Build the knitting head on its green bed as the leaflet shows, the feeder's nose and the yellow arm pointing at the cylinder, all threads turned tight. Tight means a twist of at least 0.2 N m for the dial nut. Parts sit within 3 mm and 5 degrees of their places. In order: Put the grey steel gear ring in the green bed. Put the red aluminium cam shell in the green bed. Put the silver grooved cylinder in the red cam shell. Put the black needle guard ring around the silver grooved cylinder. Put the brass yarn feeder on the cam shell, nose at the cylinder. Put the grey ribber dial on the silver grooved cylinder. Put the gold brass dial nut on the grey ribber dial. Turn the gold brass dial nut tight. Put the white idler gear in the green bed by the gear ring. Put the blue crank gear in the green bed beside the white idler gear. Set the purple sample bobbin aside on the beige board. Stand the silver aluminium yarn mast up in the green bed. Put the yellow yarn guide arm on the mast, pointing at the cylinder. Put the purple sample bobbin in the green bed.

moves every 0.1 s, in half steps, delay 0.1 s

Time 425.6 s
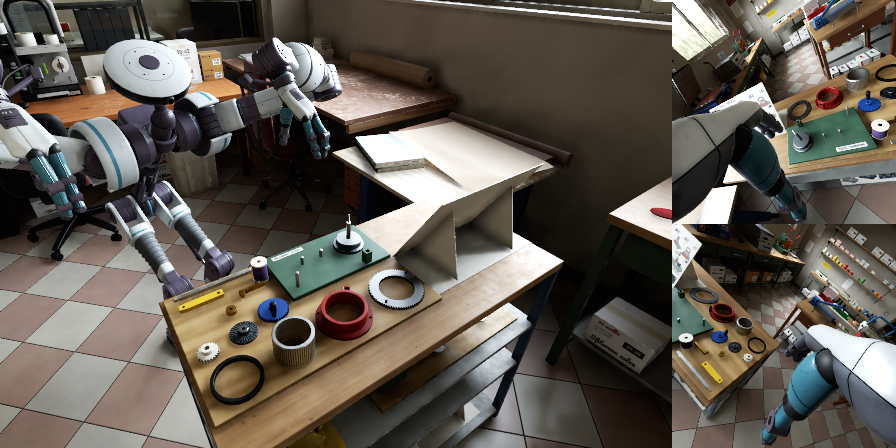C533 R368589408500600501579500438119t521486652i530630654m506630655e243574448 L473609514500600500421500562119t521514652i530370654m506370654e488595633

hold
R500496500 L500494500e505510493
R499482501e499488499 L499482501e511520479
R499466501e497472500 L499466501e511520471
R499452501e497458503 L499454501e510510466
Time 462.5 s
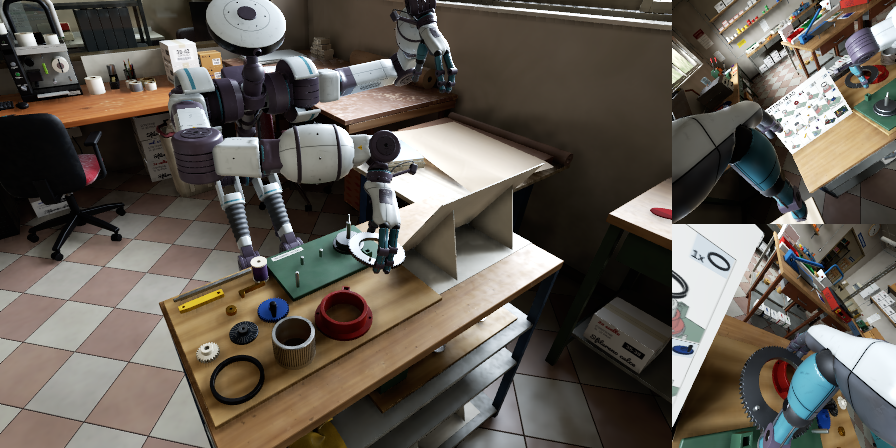C533 R524649452482598497506498400119t523477647i530638649m506636651e417592465 L575579576500600500451500587119t521514652i530370654m506370654e570594691

R461434590502536490500t497520505e496386514 Le501500498
R460436592501536489500e499380522
R462440588501536489500e500380529
R465456581501536489500e503392532
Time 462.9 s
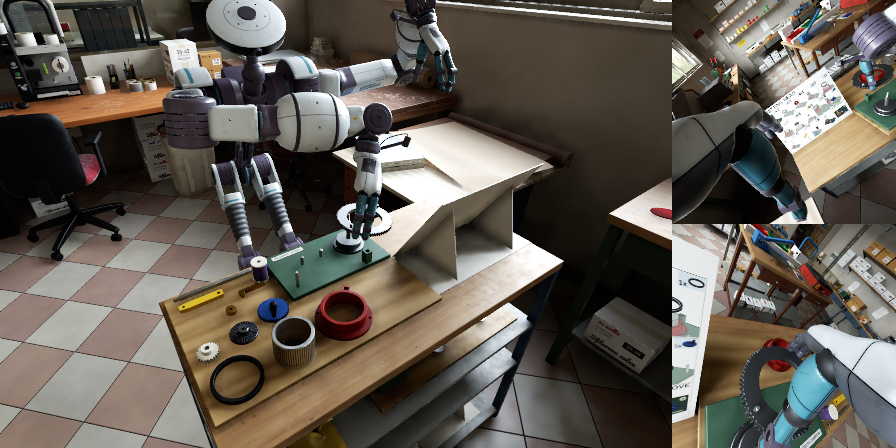C533 R516637470491600500481498402119t522477647i530638649m506637651e416569469 L575580577500600500451500587119t521514652i530370654m506370654e570594691

R469476572500536491500e508408535
R472508562499530493500e515438529
R477538551500524496500e517480515
R485572533500516496500e520520500
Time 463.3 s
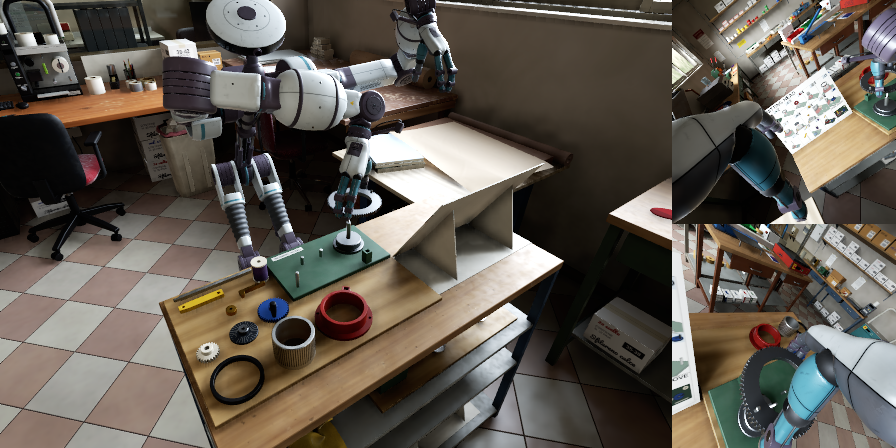C533 R511638483498600499461498408119t521477647i530638649m506637651e418557474 L575579577500600499451500587119t521514652i530370654m506370654e570594691

R492596518501510498500e525546494
R497610507501508498500e523560489
R499606502501506498500e526560492
R500588500499506497500e519550493
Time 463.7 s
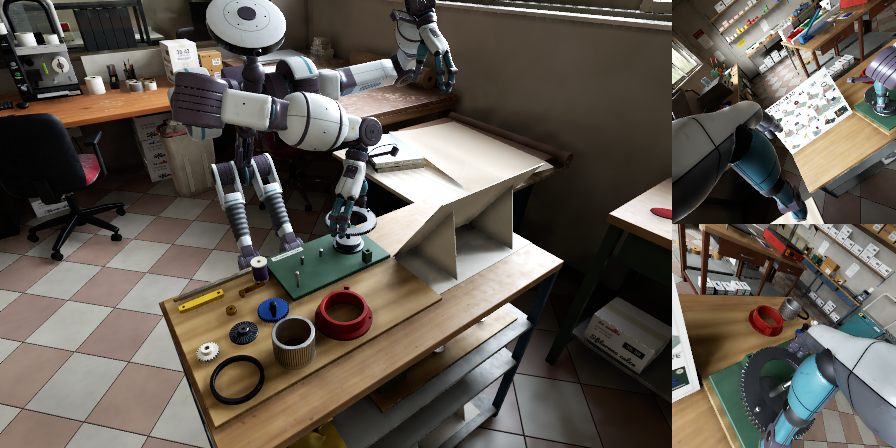C533 R510660485499600499455499411119t521477647i530638649m506637651e423568472 L575579576500600500451500587119t521514652i530370654m506370654e570594691

R497566501e513540495
R498532504e506524496
Rt499519504i498480505e503508499 Le500502500
hold
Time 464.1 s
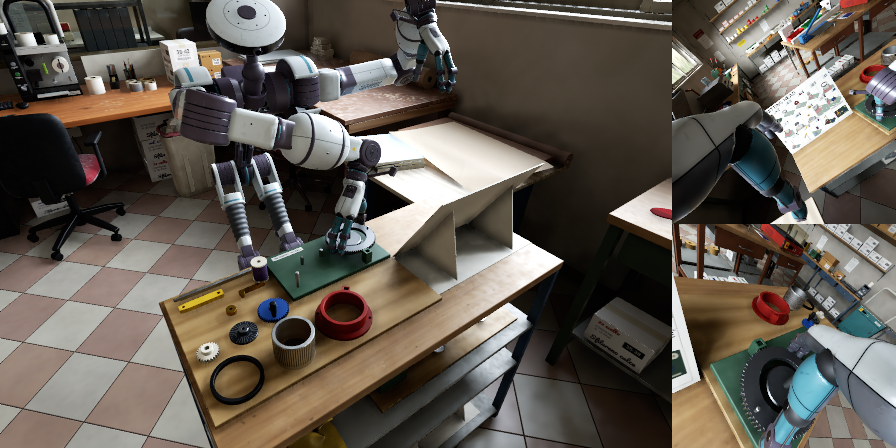C533 R510669486500600499453499412119t521477647i530638649m506637651e425574471 L575579577500600499451501587119t521514652i530370654m506370654e570593691

hold
hold
hold
R497496501
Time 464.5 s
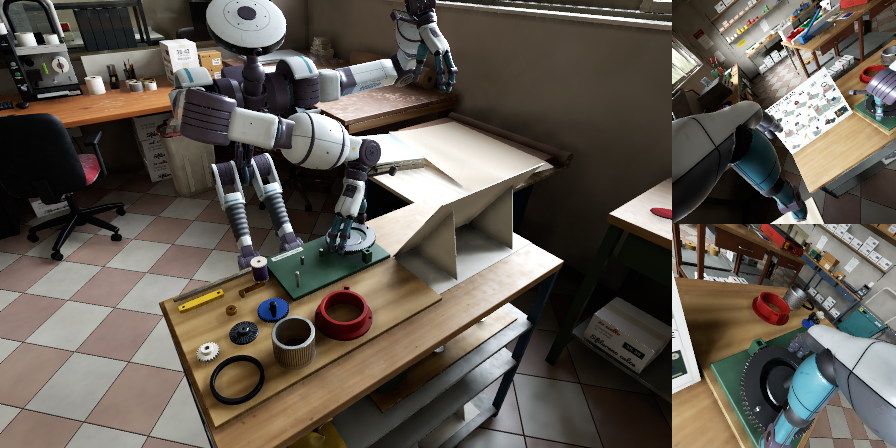C533 R510670486500600499453499411119t521478647i530638649m506637651e425574471 L575579577500600499451500587119t521514652i530370654m506370654e570594691

R495498502501502503500
R493502501
R495502502503500503500
R495504502501500503500
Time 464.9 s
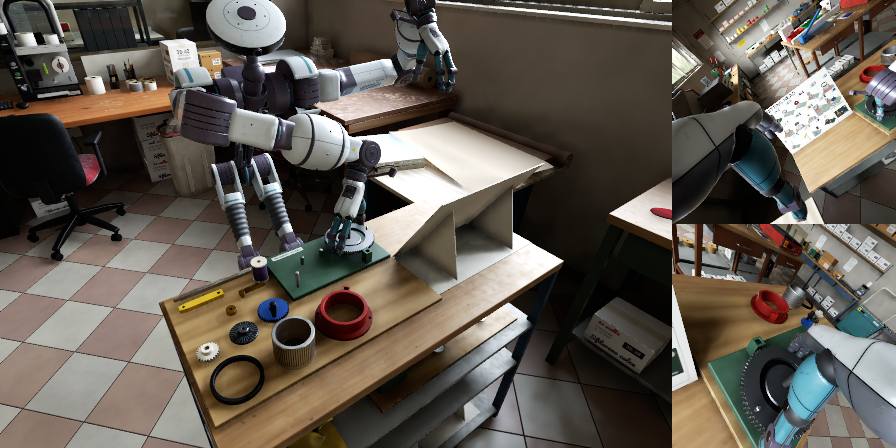C533 R509671486498600500453499412119t522478647i530638649m506637651e424575471 L575579577500600500451500587119t521514652i530370654m506370654e570594691

R497504503
R499506502t499517504m502489501
R500504500
R500506500
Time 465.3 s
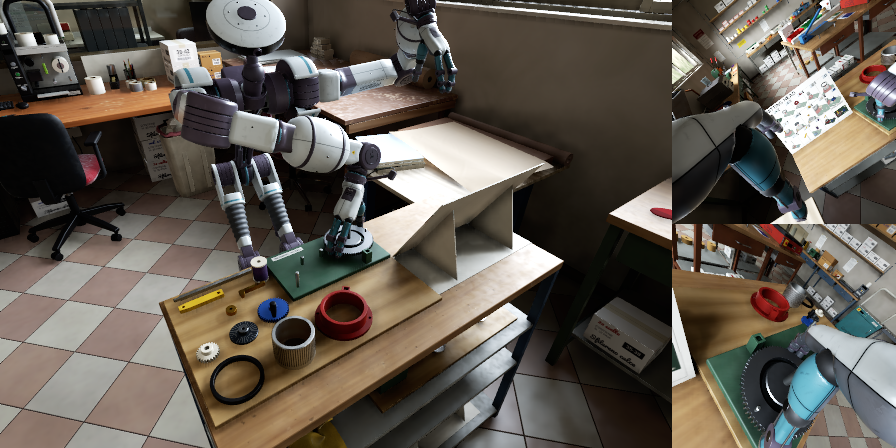C533 R508673486498600500453499412119t522477647i530638649m506636651e425576471 L575579577500600500451500587119t521514652i530370654m506370654e570594691

R499506502
R499506502
R500504500e502500501
R500502500e502500501
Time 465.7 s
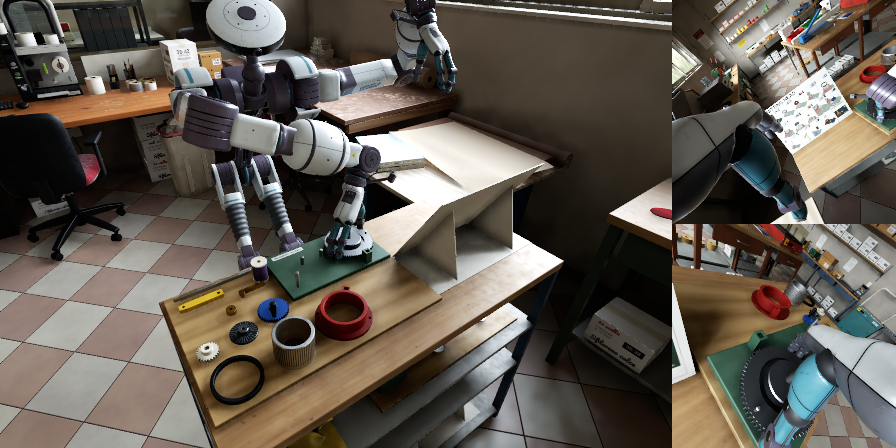C533 R508675486497600500453499412119t522477647i530638649m506636650e426577471 L575579577500600500451500587119t521514652i530370654m506370654e570594691

Re500500500
Rt498517504i498479506
hold
hold
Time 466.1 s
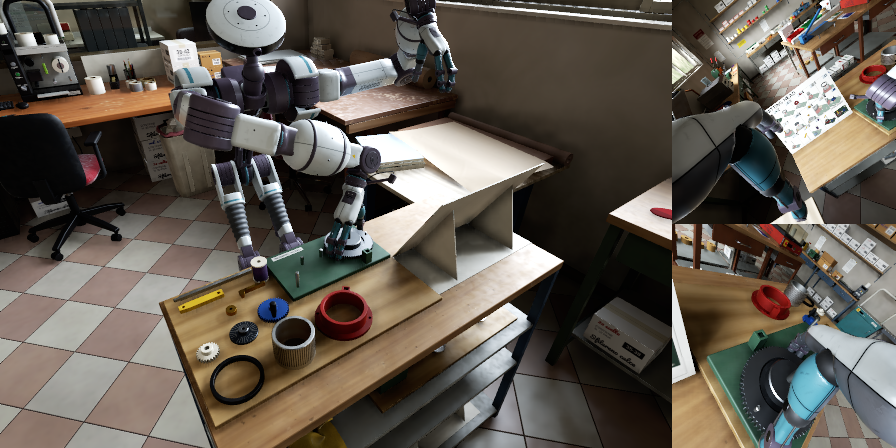C533 R508675486497600499453498412119t522477647i530638649m506637650e426577471 L575579577500600500451500587119t521514652i530370654m506370654e570594691

R500496500500500500500
hold
hold
hold
R500496500500500500500
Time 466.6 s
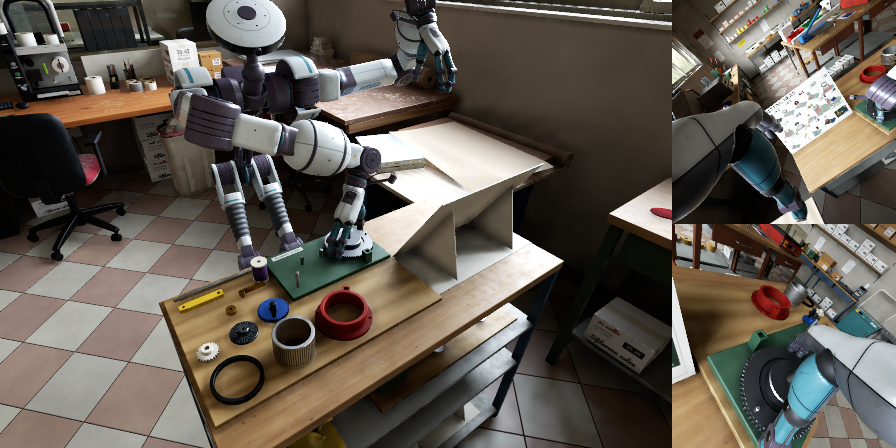C533 R508675486497600499453498412119t522477647i530638649m506637650e426577472 L575579577500600500451500587119t521514652i530370654m506370654e570594691

Rt499516504
hold
hold
R499500502t502511503i499485504m501492502
Rt500503501i500496502m500498501
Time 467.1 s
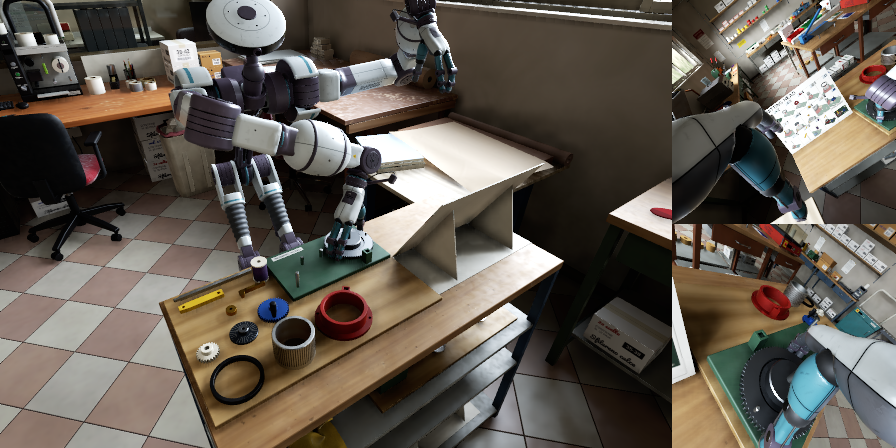C533 R508675486497600499453497412119t522477647i530638649m506637650e427577472 L575579577500600499451500587119t521514652i530370654m506370654e570594691

Rt499500500i500501500m500501500
Rt499499499m500500499
Rt499498499i500500499m500500499
Rt498499499i500501499m500501499
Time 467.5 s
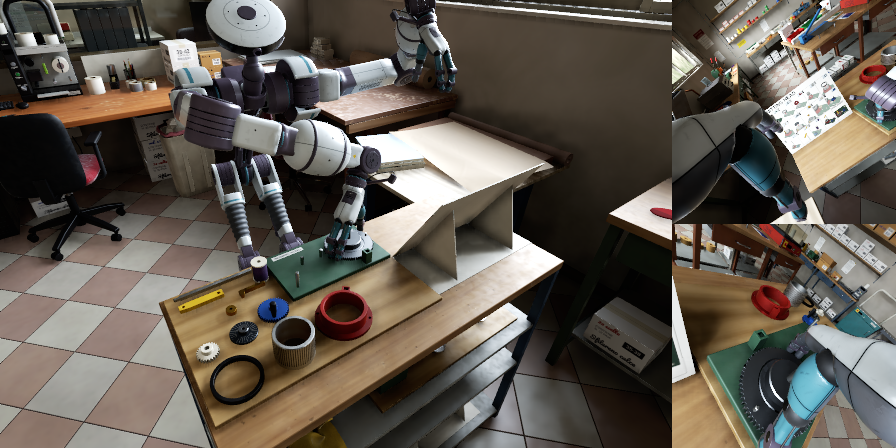C533 R508675486497600499453497412119t522475646i530639648m506638650e426577472 L575579577500600499451500587119t521514652i530370654m506370654e570594691

Rt502496497i500503497m500503497
Rt501495497i500504497m500504497
Rt497498498m500504497
Rt498500500
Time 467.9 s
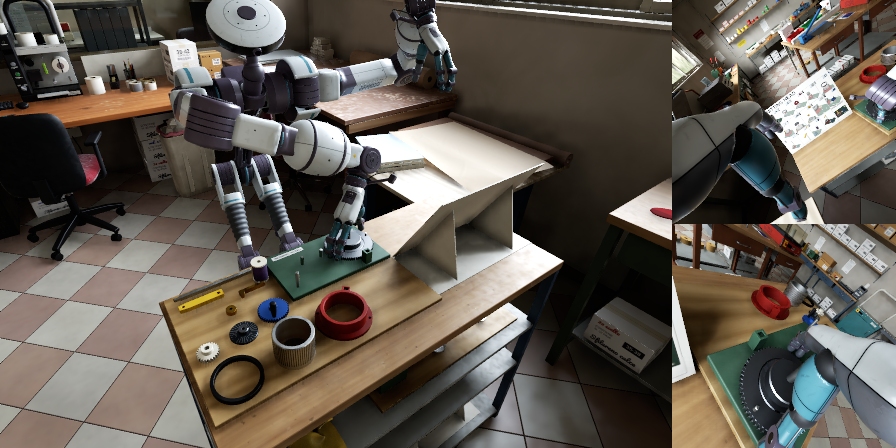C533 R508675486497600499453497412119t522471643i530643645m506642646e426577472 L575579577500600499451500587119t521514652i530370654m506370654e570594691

R499496497t500503502i500498502m500499502
R498480495503494499500t501505503i500495503m500496503
R500464491503486497500t501505503i500495503m500496503
R499458484501476498500t500504502m500497502
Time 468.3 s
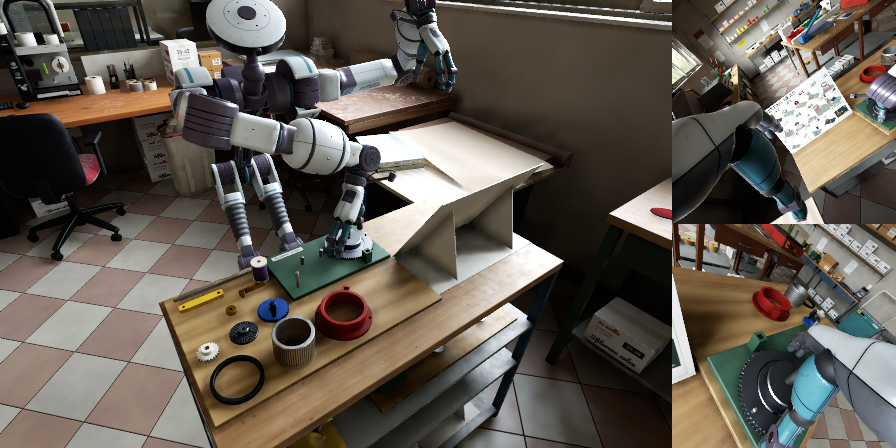C533 R508671485497600500457499410119t521476646i530639648m506640649e424575471 L575580577500600499451500587119t521514652i530370654m506370654e570594691

R497460479501466498500
R497460472501460498500t500499499e448460489
R497462472501458498500t500503500i499496501m500498500
R497462472501460498500t500500501i500500501m500499500
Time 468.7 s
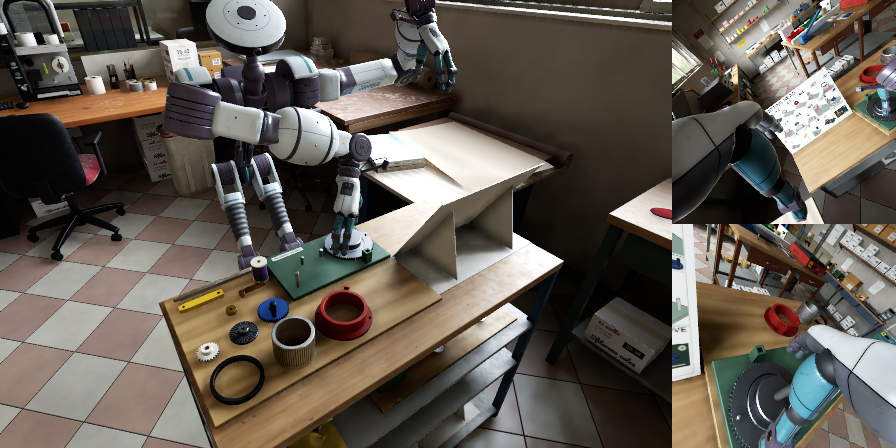C533 R508663480498600500482499402119t521478646i530637649m506638650e414568469 L575579577500600499451500587119t521514652i530370654m506370654e570594691

R497462472501460498500t500501500i499500500
R497460472501460498500t500506502i500497501m500498501e439476489
R497462472501460498500t500501500i500499500m500501500e438476491
R497462474501462498500t500498500i500502500e440482492
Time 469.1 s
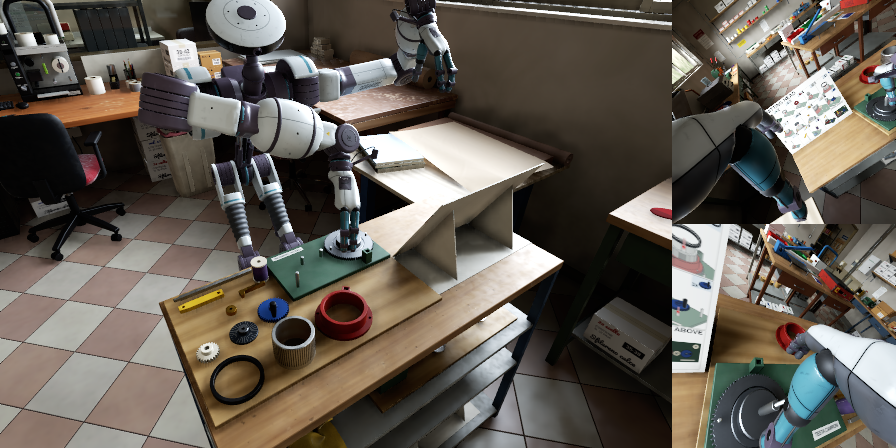C533 R507656475498600500510500401119t521482648i530635650m506637650e402563467 L575579577500600499451500587119t521514652i530370654m506370654e570593691

R497466477501466498500e444490492
R500480485501478498500e463496494
Re484498497
R500500500
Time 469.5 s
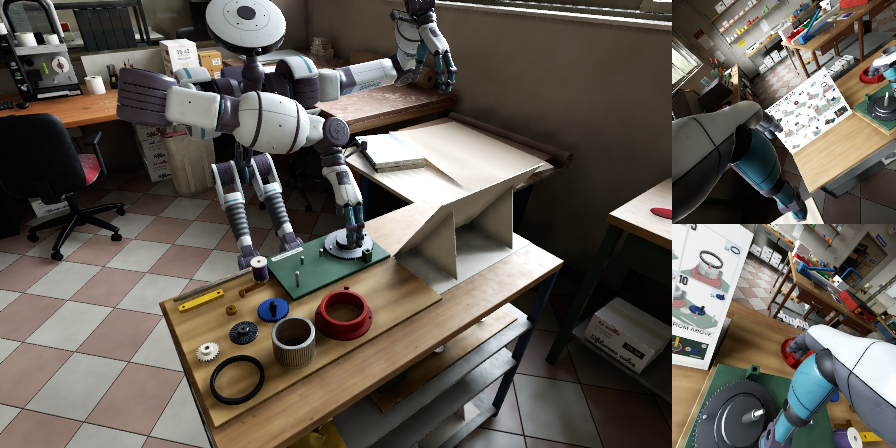C533 R507651472499600500527500404119t521478647i530638649m506638650e395561466 L575579577500600499451500587119t521514652i530370654m506370654e570594691

hold
R498496499t500502501i500495502m500498501
R500476491i500497501m501500500
R498464475500498500500t500506502i500495502m500498500
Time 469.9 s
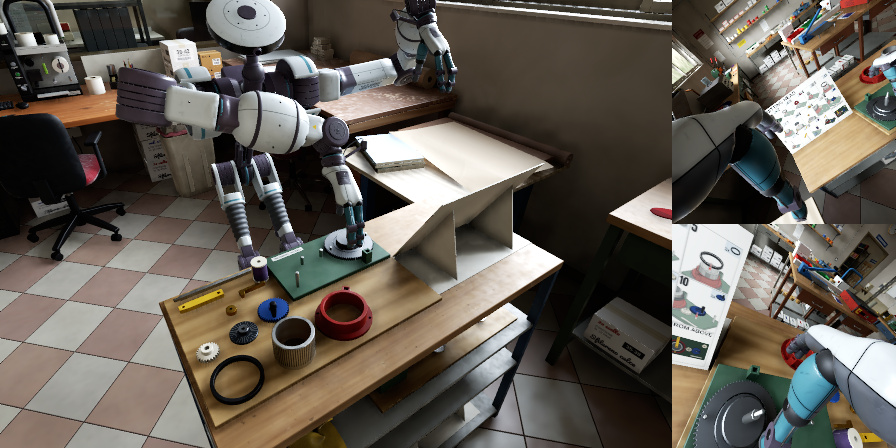C533 R507649471499600500527500404119t522479648i530635650m506637650e394561466 L575579577500600499451500587119t521514652i530370654m506370654e570593691

R497482439500496500500t500501501i500499501m500499501e471500496
R495512405499494497500i501500500m499500500e467520489
R495530387499492497500t500506502i500496501m500498501e463532485
R494532385498490499500t500501500i501500500m500499501e465532486
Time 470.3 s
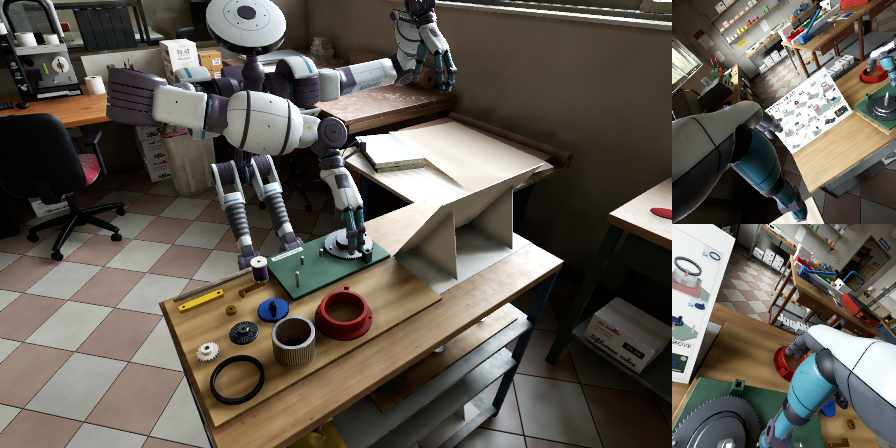C533 R507649455500600500531500405119t522482650i530633651m506637650e388563464 L575579577500600499451501587119t521514652i530370654m506370654e570594691

R493532387498490499500t500501500i500501500m501500500e473534487
R494530389499492497500t500504501i500498501m500499500e475534488
R493532387497492497500t500511503i499493502m500497500e479538488
R494528389497492497500t500509503e487536490
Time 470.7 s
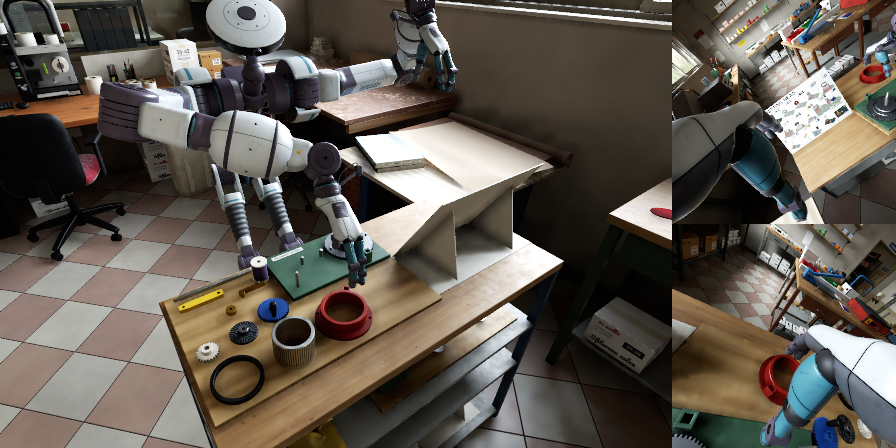C533 R505655432500600500537500407119t522488651i530630653m506635651e383570462 L575579577500600499451501587119t521514652i530370654m506370654e570594691

R494528407496494498500t500494499i500504499m500502500e494528493
R497520430496496498500m500501501
R497512463
R500502487499498497500
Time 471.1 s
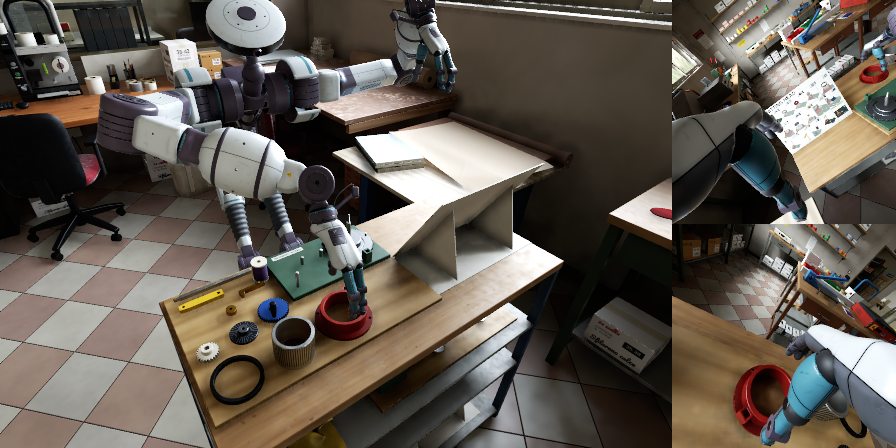C533 R504660417500600499540499408119t522483650i530633652m506635652e382575461 L575579576500600500451500587119t521514652i530370654m506370654e570594691

hold
hold
R500520500
R502538501499500502500
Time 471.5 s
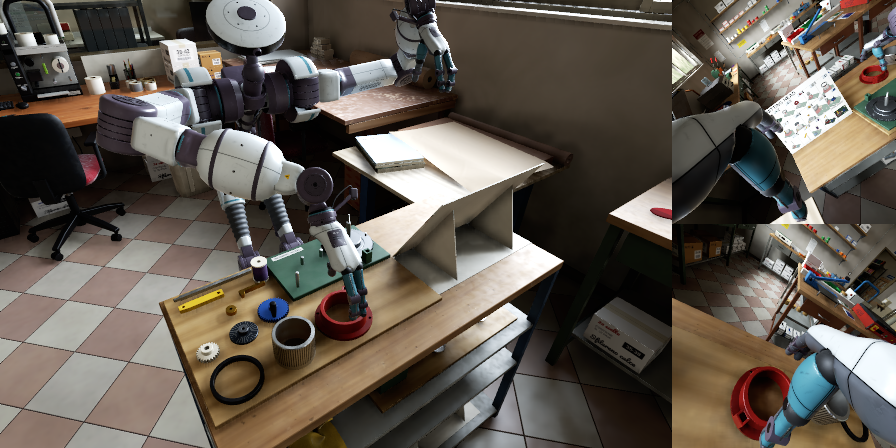C533 R505660417502600498541498409119t522482650i530634652m506635652e382575460 L575579577500600499451501587119t521514652i530370654m506370654e570594691

R502554501e515524496
R503556499e512522497
R501550498
R500538500
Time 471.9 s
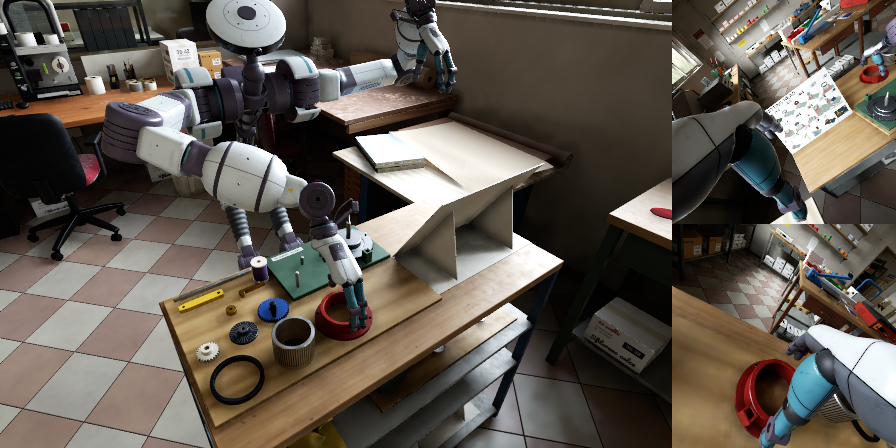C533 R505671417500600498541498409119t522482650i530634652m506635652e384580460 L575579577500600500451500587119t521514652i530370654m506370654e570594691

R500518500
hold
hold
Rt500503501i500497501m500499501
Rt500506502i500494502m500495502
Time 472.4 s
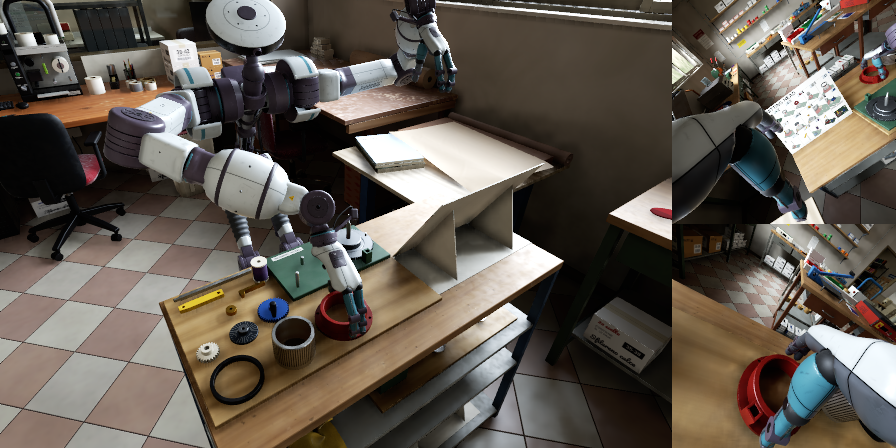C533 R505673417501600498541498409119t522482650i530633652m506635652e385582459 L575579577500600499451500587119t521514652i530370654m506370654e570594691

Ri500495502m500495502
Rm500495501
Ri500499501m500496501
Rt500497499i500497501m500495500
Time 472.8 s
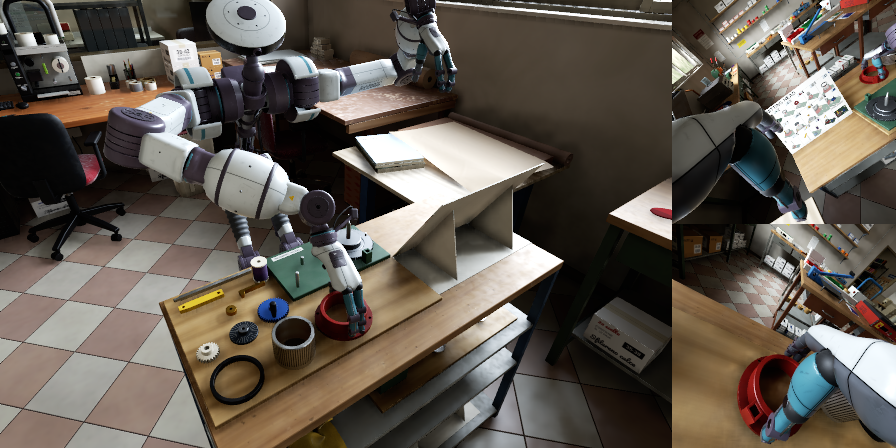C533 R505673417501600498541498409119t522487652i530628654m506629654e385582459 L575579577500600499451500587119t521514652i530370654m506370654e570594691

Ri500493501m500494500
Rm500495500
Ri500496500m500494501
Ri500501500m500495500
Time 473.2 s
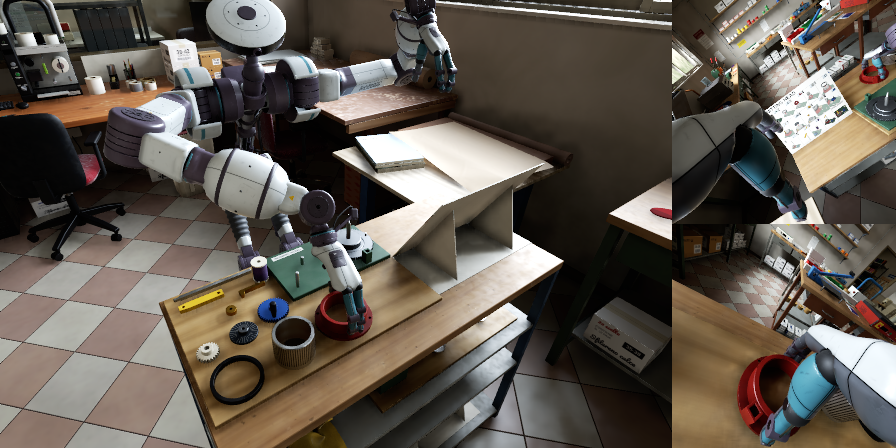C533 R505673417501600498541498409117t522485651i530622655m506622654e385582459 L575579577500600499451500587119t521514652i530370654m506370654e570594691

Rm500495500
Rt499512503i500498500m500499500
Rt500521504i500491501m500497500
Rt500529505i500485502m500494500
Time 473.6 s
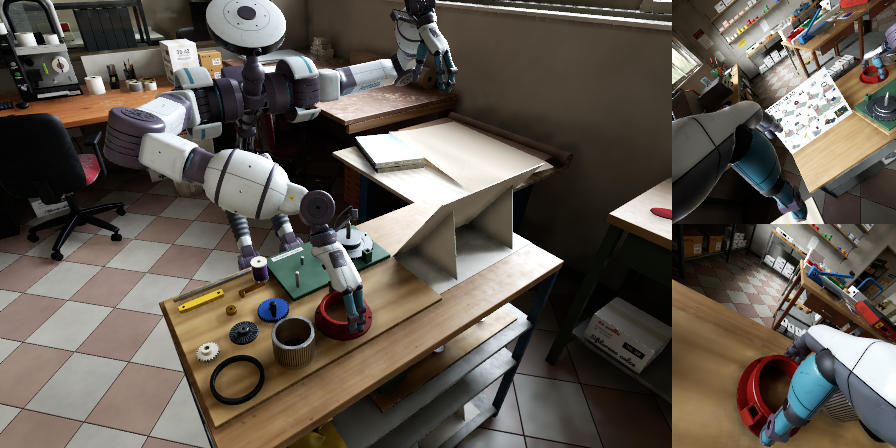C533 R505673417501600498541498409112t522488652i530621655m506620655e385582459 L575579577500600499451500587119t521514652i530370654m506370654e570594691

Rt501533504i500481502m500489500
Ri499481502m500488500
hold
Rt500530503
hold
R500496500
R500478500
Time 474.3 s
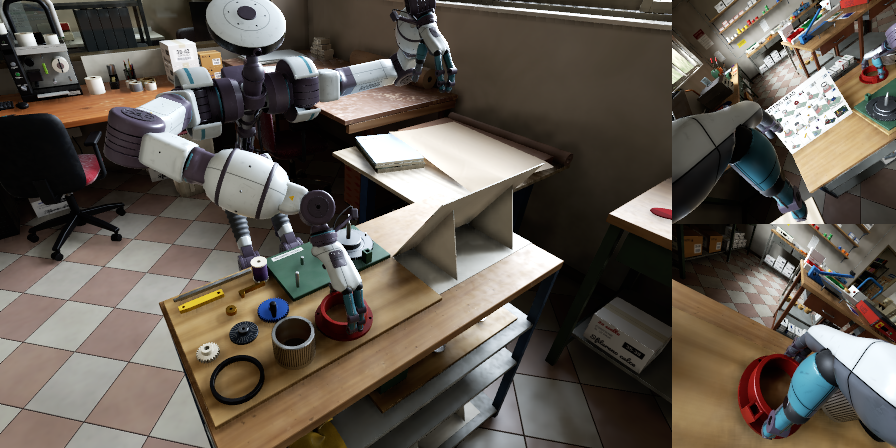C533 R505673417501600498541498409109t522492653i530621655m506621654e385582459 L575579577500600499451500587119t521514652i530370654m506370654e570594691

R500454500
R500424500500496500500e486458507
R500402504500492500500e485448509
R501388516500490500500e480444510
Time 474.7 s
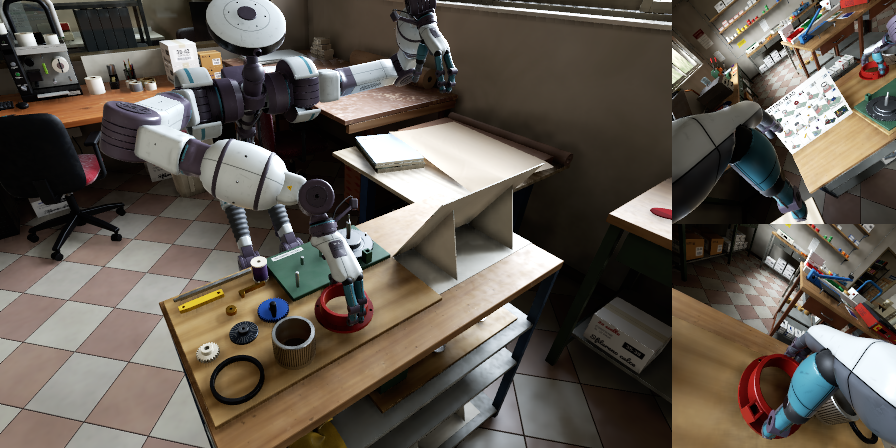C533 R505661417501600498543498410109t522492653i530621655m505621654e382575460 L575579576500600500451500587119t521514652i530370654m506370654e570594691

R503392532500486500500e477446511
R504416563500480500500e475454511
R505442590500476500500e470468508
R504462610502474501500e475478506
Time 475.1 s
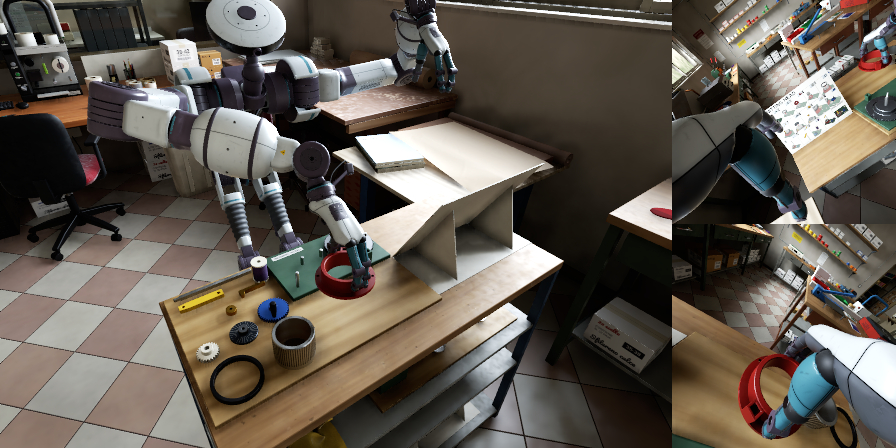C533 R506644429501600498554497416109t522492653i530621655m505621654e377566462 L575579577500600499451500587119t521514652i530370654m506370654e570594691

R505468613502474501500e481476507
R506472615502474501500e488476508
R506472615500474500500e494476508
R506476615502474501500e497480507
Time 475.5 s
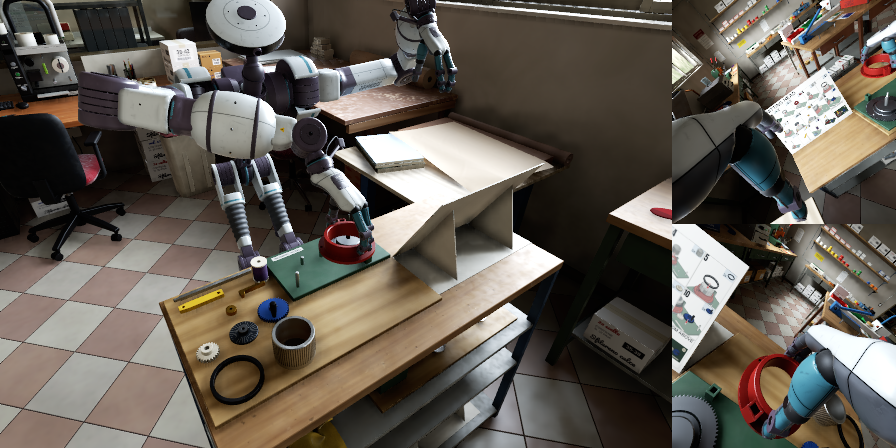C533 R507638452501600498569497427109t522492653i530621655m505621654e374562464 L575580577500600500451500587119t521514652i530370654m506370654e570594691

R509472614502474501500e501478507
R508478616502474501500e504480506
R506488615502472501500e509488504
R507522600502474501500e514504498
